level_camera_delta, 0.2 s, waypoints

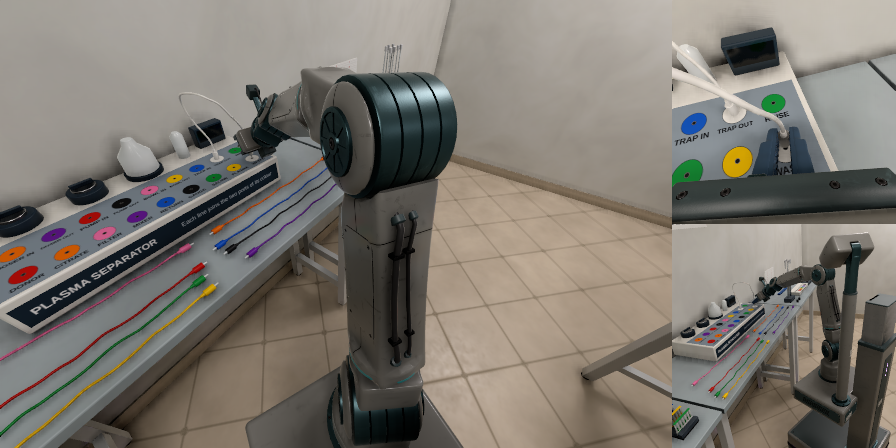R -233 333 656, -54 59 59, 75 2 67, 12. Base. Camera 451, 0 69 73, 100 0 0

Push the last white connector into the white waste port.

R500507500500500500488 B500500500
